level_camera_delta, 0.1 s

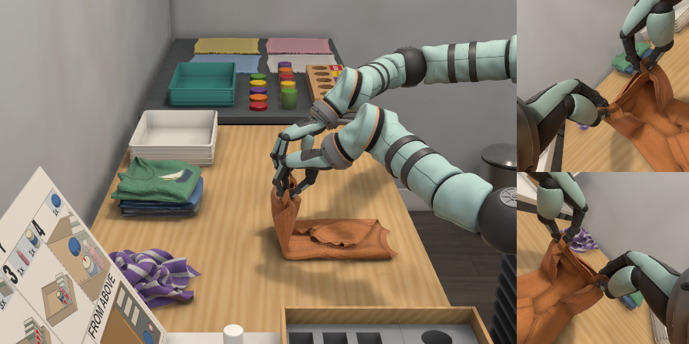R 60 532 1239, -20 96 -18, -94 -24 -24, 0, tips 12 42 100, 18 47 104, 4 48 104. L 61 532 1133, -22 96 16, 95 24 -17, 0, tips 10 -40 101, 18 -45 105, 4 -49 105. Base. Camera 662, 0 40 92, 100 0 0

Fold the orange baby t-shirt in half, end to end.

R496500502500500500500t505520487i498482491m500490495 L496500503500500500500t507475485i498520490m500513493 B496504500
